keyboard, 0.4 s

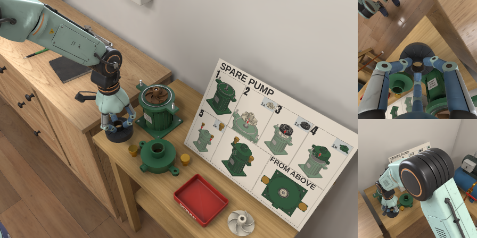R -200 757 646, 0 100 -1, 49 1 87, 27, tips 0 -21 146, 19 11 146, -18 11 146. Camera 1625, -1 75 66, 100 2 0

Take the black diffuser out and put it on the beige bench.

> a1 f40 s1 x15
